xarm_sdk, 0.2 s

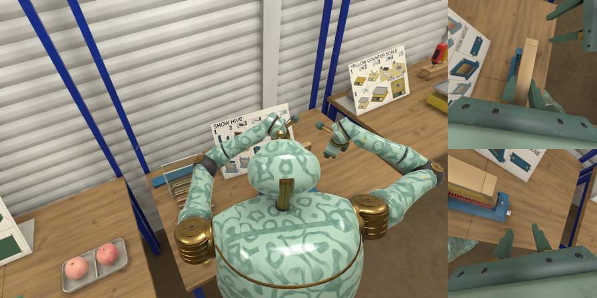R 468 -306 285, 42 -5 -90, 71 -61 37, 40. L 467 -150 308, 15 -44 -88, -94 -33 0, 24. Base. Camera -314 132 1139, 72 -1 -70, -10 -99 -9
right.set_servo_cartesian([468.2, -305.8, 284.7, 157.9, -12.7, 54.5])
right.set_gripper_position(307)
left.set_servo_cartesian([467.2, -149.8, 308.3, 179.8, -27.8, -70.5])
left.set_gripper_position(184)
base.move(0.0, 0.0, 0.0)

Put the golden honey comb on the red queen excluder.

right.set_servo_cartesian([468.0, -305.5, 285.1, 157.8, -12.7, 54.5])
left.set_servo_cartesian([467.4, -149.2, 304.6, 179.8, -27.7, -70.4])
left.set_gripper_position(1)
base.move(0.1, 0.2, 0.0)
